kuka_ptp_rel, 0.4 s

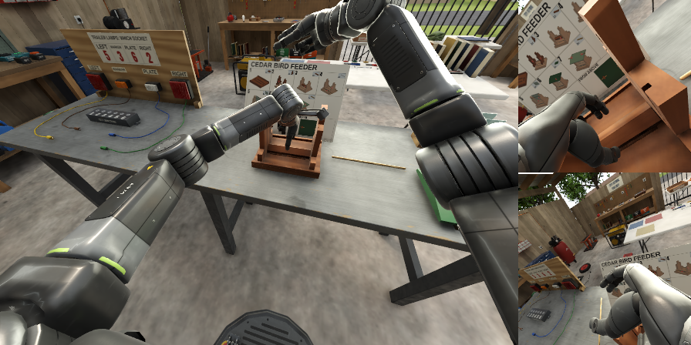R joints 100 -1 -46 43 73 -53 61, 696 123 381, 1 90 -43, 100 -2 0, 54, tips 15 12 125, 24 81 125, 6 81 125, -10 40 66, -22 39 59. L joints 86 13 -70 60 46 -74 44, 697 74 74, 1 3 -100, -100 2 -1, 58, tips 15 -10 124, 24 -83 125, 7 -83 126, -10 -40 66, -22 -39 59. Torso joints 230. Base. Head 16 40. Camera 127 24 479, 67 21 -71, 27 -96 -3

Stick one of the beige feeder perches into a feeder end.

L: PTP_REL {A1 2.79, A2 3.56, A3 2.43, A4 10.72, A5 1.54, A6 -8.96, A7 3.20}
L: GRIP(58.4)
